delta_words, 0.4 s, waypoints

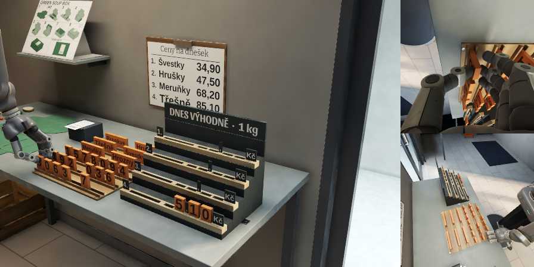R -617 604 1376, 35 94 -3, 53 -17 83, 8, tips 0 0 170, 30 37 178, 0 31 179, -30 37 178. Camera 1517, 0 34 94, 100 0 0

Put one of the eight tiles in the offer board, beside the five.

R up 36 close 3t500500500i500500500m500497499r500500500
